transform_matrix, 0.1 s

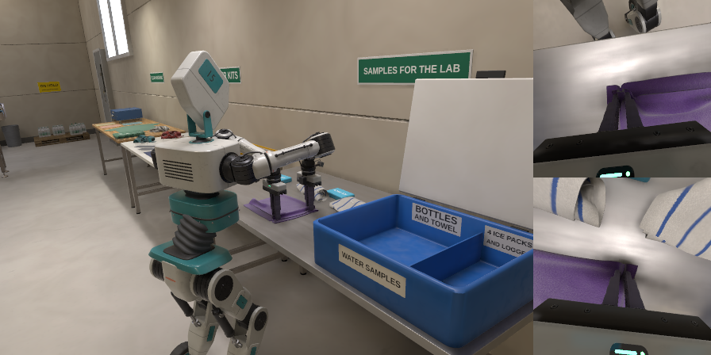R 506 -221 21, 0 0 -100, -35 -94 0, 11. L 335 -147 20, 0 0 -100, 35 94 0, 14. Base. Camera -962 -1156 687, 75 60 -28, 61 -79 -7
right matrix: 0.938 -0.348 0.004 0.506 -0.348 -0.938 0.003 -0.221 0.003 -0.004 -1.000 0.021; gripper: 0.011
left matrix: -0.938 0.347 0.004 0.335 0.347 0.938 -0.005 -0.147 -0.005 -0.003 -1.000 0.020; gripper: 0.014
base: 0.000 0.000 0.000

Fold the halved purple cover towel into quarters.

right matrix: 0.938 -0.348 0.004 0.507 -0.348 -0.937 0.016 -0.219 -0.002 -0.017 -1.000 0.036; gripper: 0.007
left matrix: -0.938 0.346 -0.006 0.335 0.346 0.938 -0.028 -0.144 -0.004 -0.028 -1.000 0.035; gripper: 0.008
